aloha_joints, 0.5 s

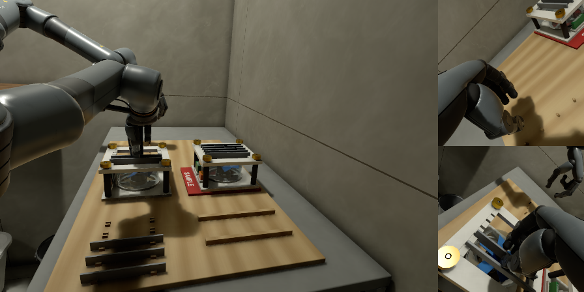R joints 61 39 -61 112 83 -59 -18, 463 98 931, 1 6 -100, -9 99 6, 7, tips 16 35 124, 25 60 124, 6 58 125, -13 42 58. L joints 39 116 -58 125 87 -28 24, 508 417 970, 0 0 -100, -99 17 0, 30, tips 17 -23 123, 26 -70 125, 6 -70 125, -13 -40 67. Torso joints 635. Base. Camera 500 -567 1171, 26 92 -31, 97 -25 7
[0.688, 2.032, -1.004, 2.181, 1.522, -0.496, 0.410, 0.31, 0.017, -0.023, 0.123, 0.026, -0.070, 0.125, 0.006, -0.070, 0.125, -0.013, -0.040, 0.067, 1.060, 0.674, -1.063, 1.949, 1.457, -1.027, -0.313, 0.07, 0.016, 0.035, 0.124, 0.025, 0.060, 0.124, 0.006, 0.058, 0.125, -0.013, 0.042, 0.058, 0.635, 0.000, 0.000, 0.000]

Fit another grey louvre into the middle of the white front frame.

[0.688, 2.033, -1.004, 2.183, 1.520, -0.496, 0.413, 0.31, 0.017, -0.023, 0.123, 0.026, -0.070, 0.125, 0.006, -0.070, 0.125, -0.013, -0.040, 0.067, 1.006, 0.834, -0.966, 2.059, 1.558, -1.065, -0.366, 0.14, 0.016, 0.032, 0.123, 0.025, 0.061, 0.124, 0.006, 0.061, 0.125, -0.013, 0.041, 0.067, 0.635, 0.000, 0.000, 0.000]
